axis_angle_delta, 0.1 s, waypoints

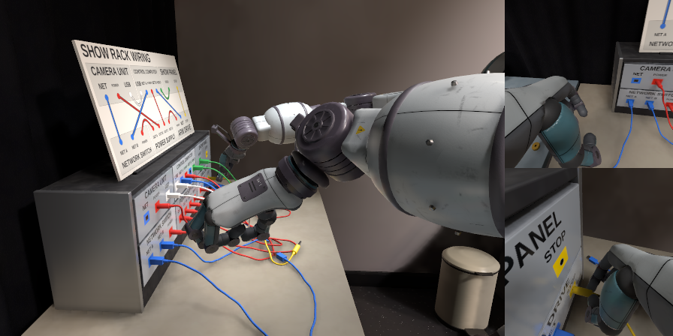R 942 -502 875, 44 16 -88, 0 -98 -17, 0, tips 18 45 132, 28 68 135, 9 56 79. L 778 241 1002, 20 -43 -88, -91 -42 0, 21, tips 24 -29 133, 25 -87 135, 9 -54 92. Base. Camera 691 762 1275, 9 -96 -26, -100 -9 -1

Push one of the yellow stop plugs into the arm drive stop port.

right position: 0.8 0.2 -0.4; rotation: 0.20 0.60 0.77 0.6; gripper: 0.0; thumb: 1.0 2.5 -1.4; index: 0.5 -2.4 -1.6; middle: 0.0 -0.1 0.1
left position: 0.2 -0.1 -0.2; rotation: -0.03 0.84 0.54 0.8; gripper: 2.2; thumb: 0.1 -0.1 0.0; index: 0.0 -0.1 0.0; middle: 0.0 0.0 0.0
base: 0.0 0.0 0.0
